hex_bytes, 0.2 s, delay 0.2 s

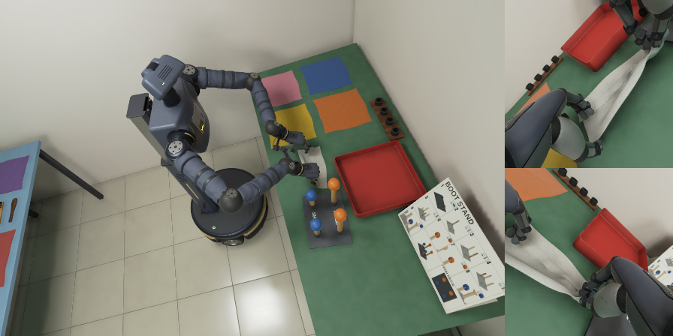R -15 1415 778, 1 100 0, 96 -1 27, 0, tips 15 38 125, 23 49 125, 8 50 124, -10 43 56, -22 42 51. L -59 1445 951, 5 100 -1, -100 5 8, 44, tips 15 -17 125, 23 -77 125, 7 -76 125, -10 -40 66, -21 -39 59. Base. Camera 1489, -18 84 51, 98 21 0

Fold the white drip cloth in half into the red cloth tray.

7FD8027FC800800800FFF80080080080080080080080080080080080080080080080880A80E8008008009307FE7DD8007FD81F7F87FF82C7FA800800800800800800800800800
